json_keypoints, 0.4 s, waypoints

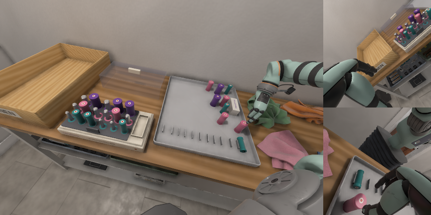R 289 -560 910, 0 1 -100, -47 88 1, 27, tips 12 12 104, 13 66 105, 6 37 62. L 438 430 1094, 0 0 -100, -87 50 0, 81, tips 13 10 103, 18 -89 104, 3 -90 105. Base. Head -27 37. Camera 175 -40 1298, 58 -36 -73, -44 -89 9
{"right": {"points": [289.1, -561.2, 1029.6, 299.7, -580.2, 909.3, 277.5, -539.0, 909.9], "thumb": [12.3, 12.2, 104.2], "index": [12.5, 66.3, 105.4], "middle": [5.6, 36.9, 62.2]}, "left": {"points": [438.2, 430.4, 1214.3, 394.8, 455.5, 1094.3, 482.1, 405.4, 1094.4], "thumb": [12.7, 10.4, 103.3], "index": [17.8, -89.0, 104.3], "middle": [3.4, -89.5, 105.2]}, "base": [0.0, 0.0, 0.000], "head": [-0.472, 0.642]}

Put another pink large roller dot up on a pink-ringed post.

{"right": {"points": [288.8, -562.7, 983.5, 299.8, -583.1, 863.4, 277.7, -541.8, 863.5], "thumb": [12.4, 11.6, 104.2], "index": [12.5, 65.8, 105.4], "middle": [5.6, 36.9, 62.3]}, "left": {"points": [438.3, 430.3, 1214.6, 394.9, 455.1, 1094.5, 482.2, 405.1, 1094.7]}, "base": [0.0, -0.2, 0.000]}
